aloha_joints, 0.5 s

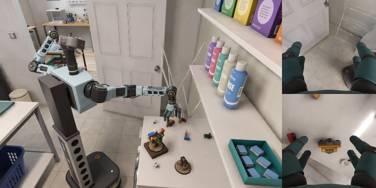R joints 68 -6 73 74 -71 -91 133, 481 -522 86, -4 -13 -99, -96 29 0, 88, tips 19 -52 131, 19 52 131, -19 52 131, -19 -52 131. L joints 103 116 -48 121 -60 90 -93, 319 417 457, 71 -22 -66, -31 -95 -2, 112, tips 19 66 131, 19 -66 131, -19 -66 131, -19 66 131. Torso joints 736. Base. Camera -407 -1055 958, 61 58 -54, 69 -73 -1
[1.806, 2.029, -0.841, 2.107, -1.042, 1.564, -1.625, 1.00, 0.019, 0.066, 0.131, 0.019, -0.066, 0.131, -0.019, -0.066, 0.131, -0.019, 0.066, 0.131, 1.193, -0.109, 1.280, 1.299, -1.232, -1.589, 2.317, 0.79, 0.019, -0.052, 0.131, 0.019, 0.052, 0.131, -0.019, 0.052, 0.131, -0.019, -0.052, 0.131, 0.736, 0.000, 0.000, 0.000]

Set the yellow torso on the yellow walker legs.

[1.806, 2.028, -0.841, 2.108, -1.042, 1.564, -1.624, 1.00, 0.019, 0.066, 0.131, 0.019, -0.066, 0.131, -0.019, -0.066, 0.131, -0.019, 0.066, 0.131, 1.141, -0.100, 1.312, 1.262, -1.194, -1.527, 2.340, 0.79, 0.019, -0.052, 0.131, 0.019, 0.052, 0.131, -0.019, 0.053, 0.131, -0.019, -0.052, 0.131, 0.736, 0.000, 0.000, 0.000]
